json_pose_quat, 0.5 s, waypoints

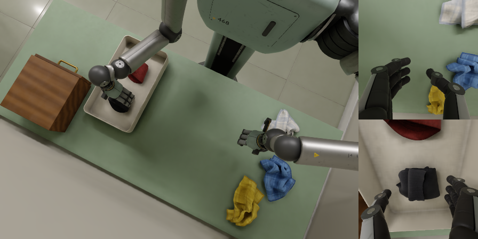R 421 -380 853, 4 0 -100, -1 100 0, 119, tips 0 -69 145, 23 67 146, 0 68 146, -23 67 147. L 351 257 911, 1 -1 -100, 1 100 -1, 34, tips 0 26 145, 23 -25 147, 0 -25 146, -23 -25 146. Base. Camera 508 -5 1783, -12 -6 -99, -46 89 0
{"right": {"position": [0.421, -0.380, 0.853], "rotation": [0.020, -0.003, 1.000, 0.002], "gripper": 0.119, "thumb": [0.000, -0.069, 0.145], "index": [0.023, 0.067, 0.146], "middle": [0.000, 0.068, 0.146], "ring": [-0.023, 0.067, 0.147]}, "left": {"position": [0.351, 0.257, 0.911], "rotation": [0.003, 0.003, 1.000, -0.003], "gripper": 0.034, "thumb": [0.000, 0.026, 0.145], "index": [0.023, -0.025, 0.147], "middle": [0.000, -0.025, 0.146], "ring": [-0.023, -0.025, 0.146]}, "base": [0.000, 0.000, 0.000]}

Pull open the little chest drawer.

{"right": {"position": [0.384, -0.419, 0.901], "rotation": [0.126, 0.021, 0.992, 0.007], "index": [0.023, 0.068, 0.146], "middle": [0.000, 0.067, 0.147]}, "left": {"position": [0.350, 0.257, 0.911], "thumb": [0.000, 0.027, 0.145], "index": [0.023, -0.025, 0.146]}}
